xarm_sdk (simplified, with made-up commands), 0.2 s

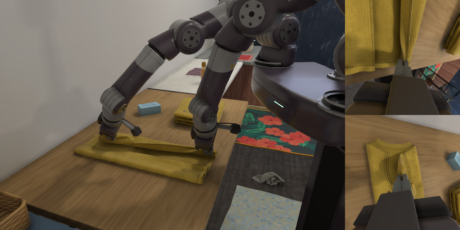R 606 -205 61, 19 -57 -80, -37 -80 48, 5. L 274 -114 38, -20 -44 -87, -39 -78 49, 4. Base. Camera 457 640 504, -7 -91 -40, -100 8 0
right.set_servo_cartesian([606.4, -204.6, 61.4, 149.1, -21.1, -12.7])
right.set_gripper_position(42)
left.set_servo_cartesian([274.2, -114.0, 38.2, 150.8, -0.7, -25.8])
left.set_gripper_position(34)
base.move(0.0, 0.0, 0.0)

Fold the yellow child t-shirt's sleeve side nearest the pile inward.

right.set_servo_cartesian([610.0, -197.1, 45.4, 147.1, -21.1, -12.1])
right.set_gripper_position(58)
left.set_servo_cartesian([275.8, -110.4, 31.9, 149.0, -0.7, -25.8])
left.set_gripper_position(57)
